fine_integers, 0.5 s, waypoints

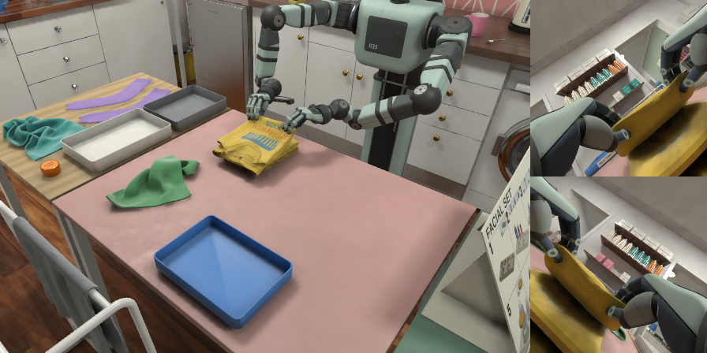R 602 -203 884, 74 32 -59, 59 9 80, 4, tips 14 33 104, 18 50 106, 3 49 105, -11 46 103. L 600 -78 888, 74 -34 -58, -59 9 -80, 4, tips 14 -34 103, 17 -51 105, 3 -51 105, -11 -47 103. Base. Camera 1529 579 1534, -63 -50 -59, -63 78 0
60207,-20275,88399,15036,19506,10959,384,1373,3288,10351,1817,4957,10566,283,4907,10480,-1110,4560,10292,60007,-7772,88794,-15011,19612,-11252,383,1373,-3429,10294,1693,-5067,10491,337,-5077,10481,-1053,-4656,10280,0,0,0

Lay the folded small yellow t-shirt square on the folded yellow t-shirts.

58710,-20162,85667,14753,19314,11165,57,1558,5294,9445,1655,3575,10048,327,4374,10251,-1072,4340,10210,58585,-7713,86084,-14693,19362,-11481,5,1483,-5090,9554,1672,-3816,10009,388,-4571,10216,-1040,-4548,10244,-12,5,-1
